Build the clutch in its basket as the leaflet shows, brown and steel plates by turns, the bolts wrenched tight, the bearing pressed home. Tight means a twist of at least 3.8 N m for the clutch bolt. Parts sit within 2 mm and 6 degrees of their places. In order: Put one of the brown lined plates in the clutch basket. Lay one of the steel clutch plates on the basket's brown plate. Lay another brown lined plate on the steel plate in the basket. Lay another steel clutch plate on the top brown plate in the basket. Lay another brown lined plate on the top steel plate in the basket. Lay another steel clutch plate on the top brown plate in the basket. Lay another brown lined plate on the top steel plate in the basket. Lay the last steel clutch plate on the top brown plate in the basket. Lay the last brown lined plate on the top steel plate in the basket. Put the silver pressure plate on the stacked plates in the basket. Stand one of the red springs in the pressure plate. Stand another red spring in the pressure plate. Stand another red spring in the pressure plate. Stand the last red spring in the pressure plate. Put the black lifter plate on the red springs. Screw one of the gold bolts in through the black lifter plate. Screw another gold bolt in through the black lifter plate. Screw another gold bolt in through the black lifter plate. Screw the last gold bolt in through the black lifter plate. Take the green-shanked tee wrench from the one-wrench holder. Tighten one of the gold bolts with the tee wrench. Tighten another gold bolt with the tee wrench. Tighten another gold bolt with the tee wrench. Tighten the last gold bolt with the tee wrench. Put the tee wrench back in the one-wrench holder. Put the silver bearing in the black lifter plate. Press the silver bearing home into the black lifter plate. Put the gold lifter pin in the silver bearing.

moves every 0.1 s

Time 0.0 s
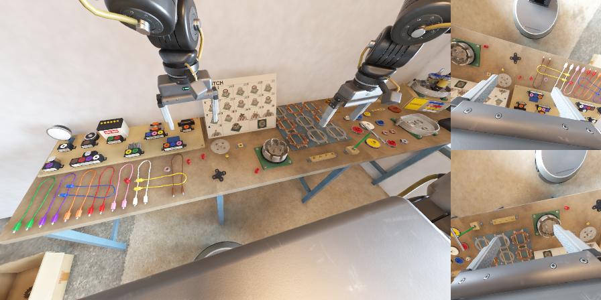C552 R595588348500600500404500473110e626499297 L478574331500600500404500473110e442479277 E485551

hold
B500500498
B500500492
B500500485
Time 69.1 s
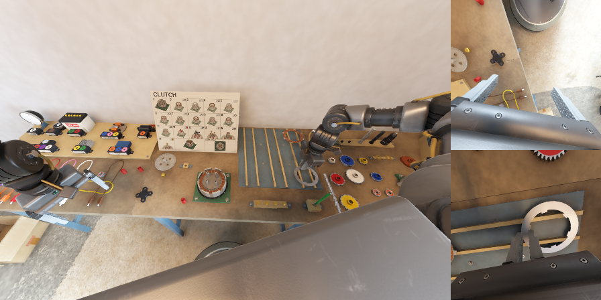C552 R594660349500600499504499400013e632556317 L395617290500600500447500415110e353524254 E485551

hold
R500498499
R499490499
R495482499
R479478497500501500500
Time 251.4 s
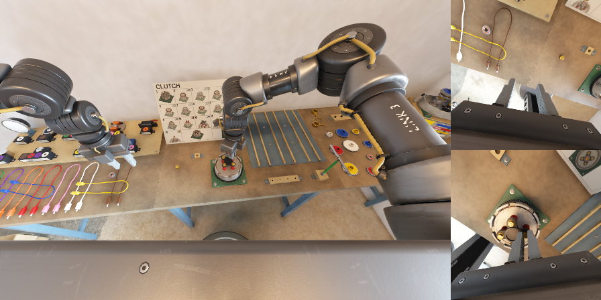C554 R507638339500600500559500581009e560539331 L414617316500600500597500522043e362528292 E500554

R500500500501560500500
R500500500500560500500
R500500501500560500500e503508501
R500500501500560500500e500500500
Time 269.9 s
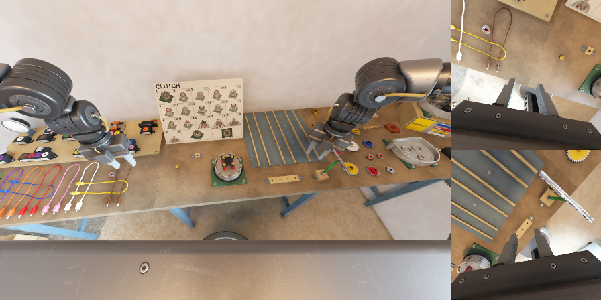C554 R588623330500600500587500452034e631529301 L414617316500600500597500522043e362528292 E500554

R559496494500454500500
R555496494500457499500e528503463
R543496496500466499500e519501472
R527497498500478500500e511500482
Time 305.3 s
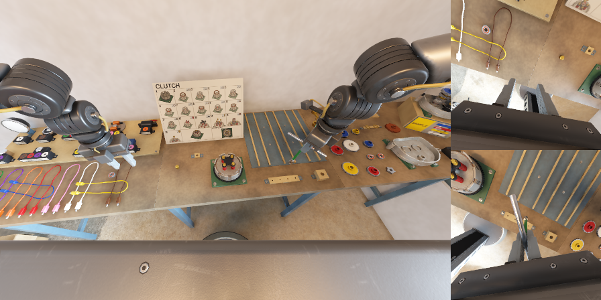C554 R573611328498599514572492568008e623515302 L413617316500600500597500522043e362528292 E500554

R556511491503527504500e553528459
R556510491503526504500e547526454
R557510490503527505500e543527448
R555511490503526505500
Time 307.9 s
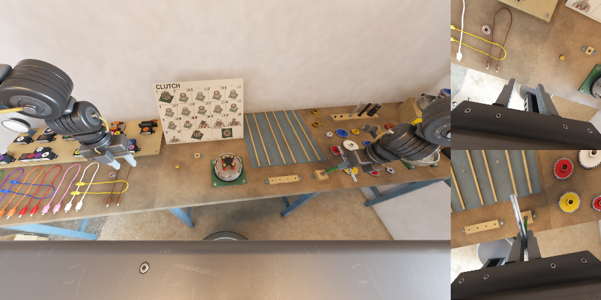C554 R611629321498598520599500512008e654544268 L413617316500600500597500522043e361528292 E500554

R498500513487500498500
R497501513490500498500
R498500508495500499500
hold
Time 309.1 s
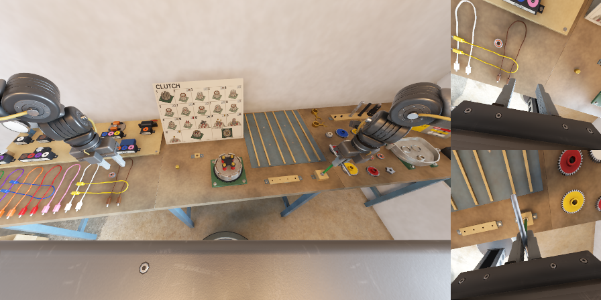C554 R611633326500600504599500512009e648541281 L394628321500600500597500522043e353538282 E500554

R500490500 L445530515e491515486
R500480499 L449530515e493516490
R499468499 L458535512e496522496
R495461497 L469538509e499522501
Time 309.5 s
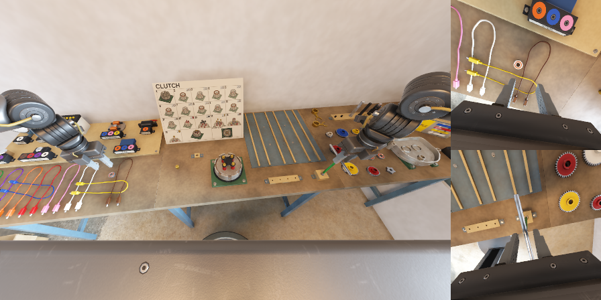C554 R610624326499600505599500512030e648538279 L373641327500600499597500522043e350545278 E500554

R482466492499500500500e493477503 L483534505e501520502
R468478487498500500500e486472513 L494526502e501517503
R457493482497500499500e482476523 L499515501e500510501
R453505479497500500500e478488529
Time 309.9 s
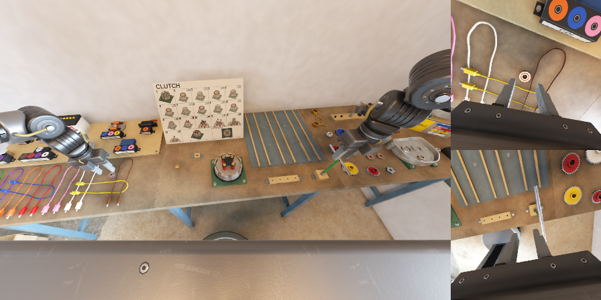C554 R598615321500600503599499512030e644528284 L368653328500600500597500522043e350552279 E500554

R461508483497500500500
R473506488
R486503494499500501500
R496501498
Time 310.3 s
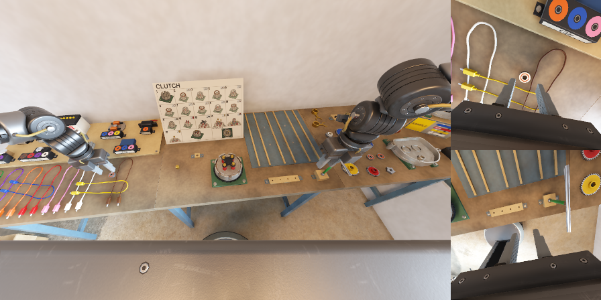C554 R586617316500600500599500512030e638526292 L368653328500600500597500522043e350552279 E500554

hold
hold
hold
L499505500500508500500
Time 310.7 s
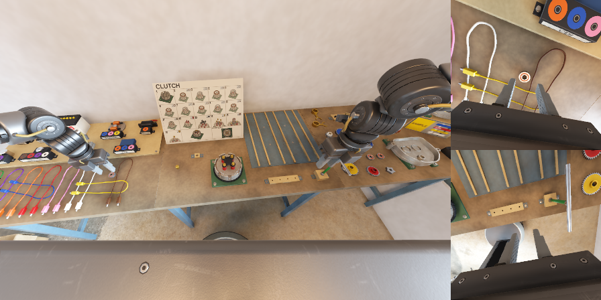C554 R586617316500600500599500512030e637526292 L368653329500600500597500522043e350552279 E500554

L498511501500516500500
L498515501500518500500
L498517500500516500500
L499516500500509500500
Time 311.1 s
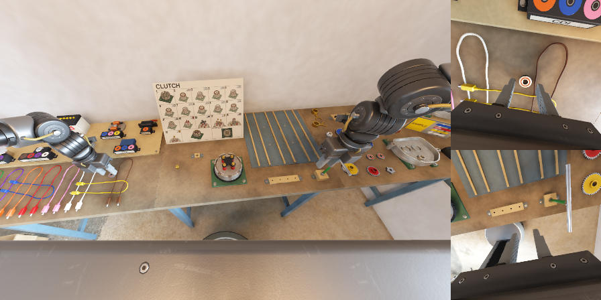C554 R586617316500600500599500512030e638526292 L367659329500600500600500499043e351555281 E500554

L500513500500503500475
L500507500
hold
hold
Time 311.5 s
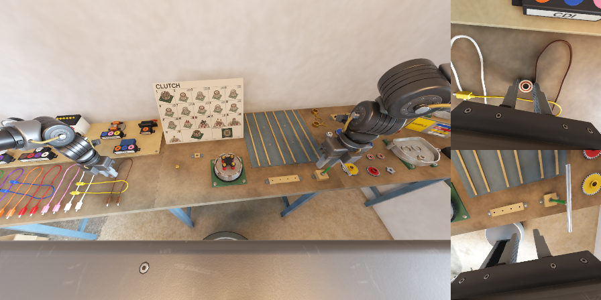C554 R586617316500600500599500512030e638526292 L367662329500600500600500496027e352556282 E500554

hold
hold
L500498500
L501490500
L504480500
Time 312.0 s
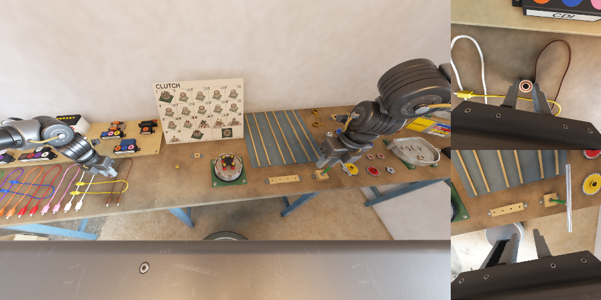C554 R586617316500600500599500512030e638526292 L368661329500600500600500496027e351556282 E500554

L515470500500499500500
L529466500
L544473501500499500500
L555483503499498500500e514490525
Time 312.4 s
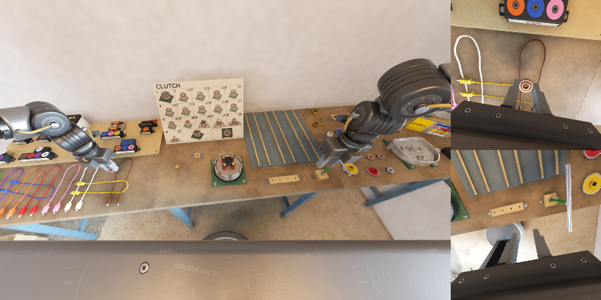C554 R586617316500600500599500512030e638526293 L379648329500600501600500497027e352551283 E500554

L561489503499498500500e520490533
L560491502499498500500
L561491502500498500500
R500500499 L560491502500498499500
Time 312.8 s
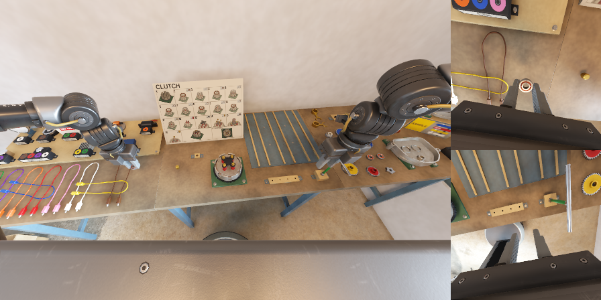C554 R586618316500600500599500512030e637526292 L405644330499600500600501500027e362548298 E500554

L560490502500498499500e535494536
L560490501e542493537
L561490502500498500500e544492536
L561490502
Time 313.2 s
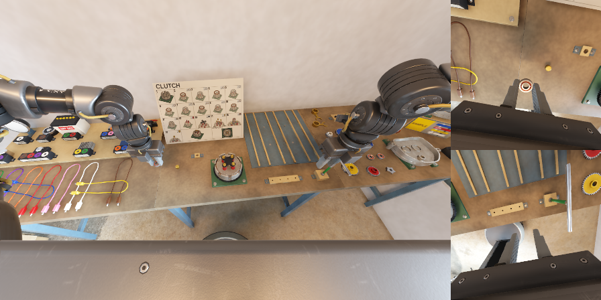C554 R586617316500600500599500512030e638526292 L431640331500600500600500503027e379545313 E500554

L560491502500498500500
L560491502500498500500e552492527
L560491502500498499500e559483523
L560490502500498500500e559484519
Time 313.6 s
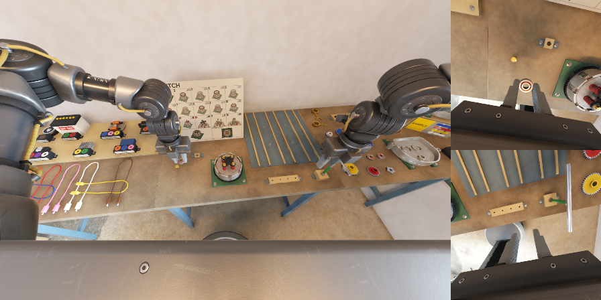C554 R586617316500600500599500512030e638526292 L457636332500600500600500506027e403541325 E500554

L561489502500498500500e559489514
L560491502500498500500
L560490502500498499500
L559491502500498499500
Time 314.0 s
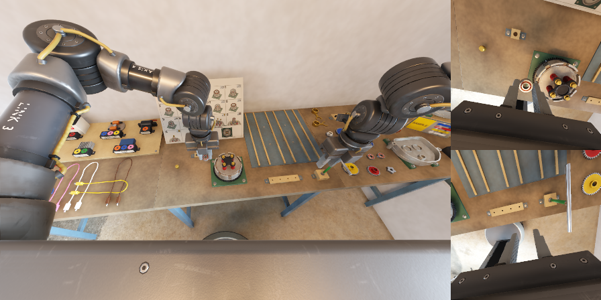C554 R586617316500600500599500512030e637526292 L483631333499600500600501509027e428537330 E500554

L554495502
L546500501500499500500
L528509501
L511515501
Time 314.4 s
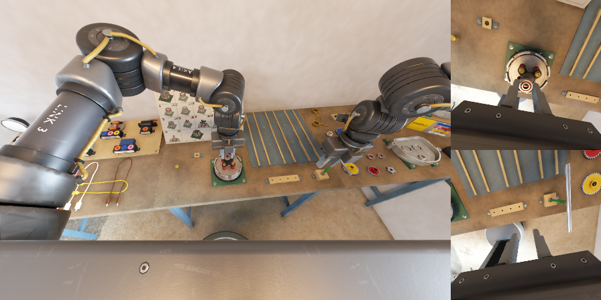C554 R586617316500600500599500512030e637526292 L502631334499600499599501511027e446539330 E500554

L501512501
L499505500
hold
hold
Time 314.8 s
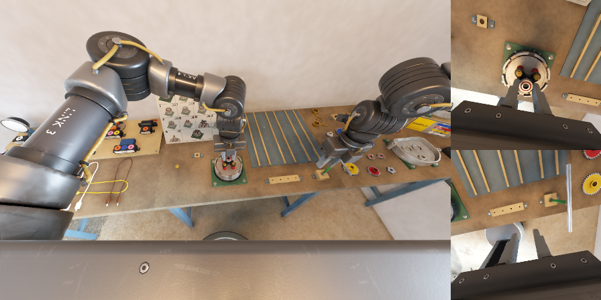C554 R586617316500600500599500512030e638526292 L503635334500600500599500511027e448542330 E500554

hold
hold
L499501500
L499503500
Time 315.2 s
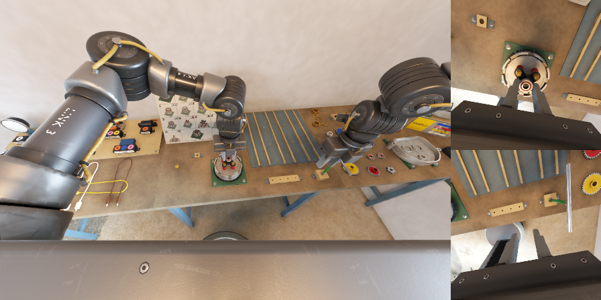C554 R586617316500600500599500512030e638526292 L503635334500600500599500511027e448542330 E500554

L500505500
L501506500
hold
hold
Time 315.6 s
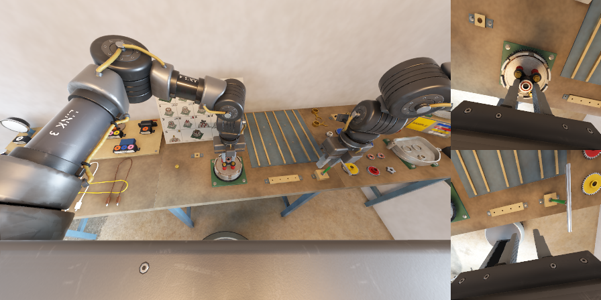C554 R586617316500600500599500512030e637526292 L503637334500600500599500511027e448543330 E500554

hold
L499501499500500500510
L500501499500500500505
L500500500
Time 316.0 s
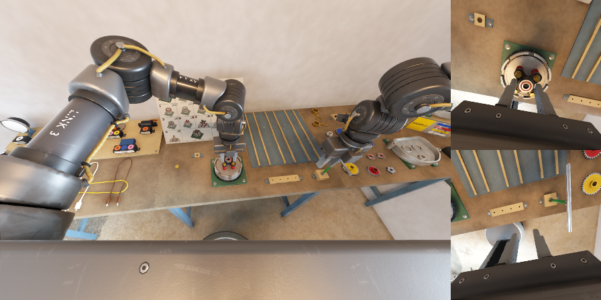C554 R586617316500600500599500512030e638526292 L503637334500600500599500511037e448543330 E500554

hold
hold
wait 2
L500496500
L500493500e498492500
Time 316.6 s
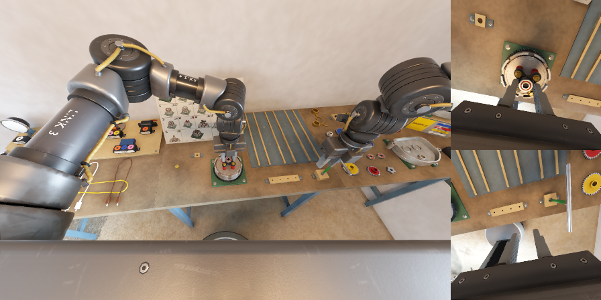C554 R586617316500600500599500512030e638526292 L503636334500600500599500511032e448543330 E500554

L500494500e499494500
Le500498500
hold
L500500500500500500484
hold
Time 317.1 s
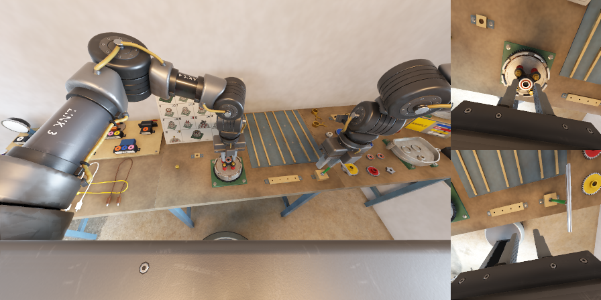C554 R586617316500600500599500512030e637526292 L503635334500600500599500511032e448542330 E500554

hold
hold
hold
L499502500
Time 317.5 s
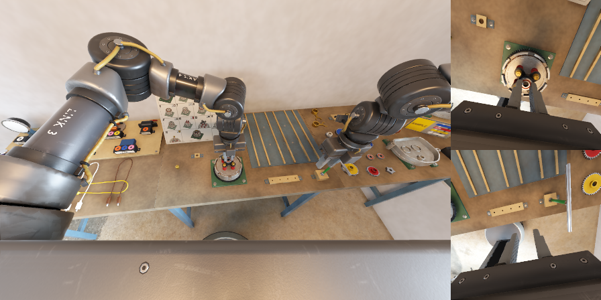C554 R586617316500600500599500512030e638526292 L503635334500600500599500511016e448542330 E500554

L499505500
L500508500
L500510499
L500514499
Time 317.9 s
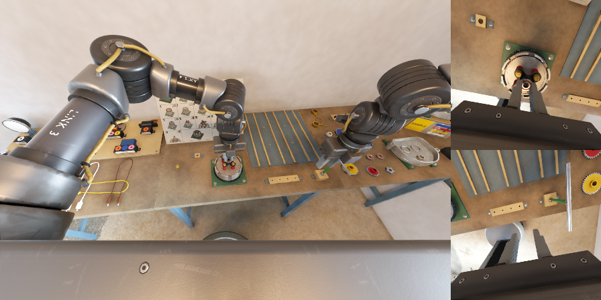C554 R586617316500600500599500512030e638527293 L503637335500600501599500511016e448543331 E500554

L500517499
L500517499
L500517499499500500500
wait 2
L500508499
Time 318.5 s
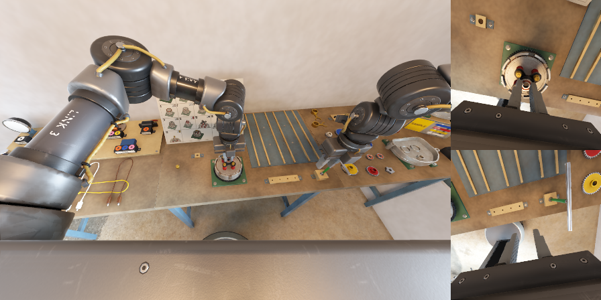C554 R586617316500600501599500512030e638527293 L503637335500600501599500511016e448543331 E500554

L500498500
L496482500
L490468500500500500516e488469497
L475476500e477473498
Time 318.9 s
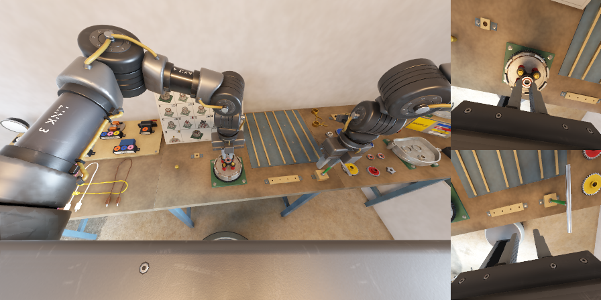C555 R586617315500600500599500512030e637526292 L501630334500600500599500511016e445537329 E500554

L462495502e464491501
L453513504e457505502
L449522506
L448524505
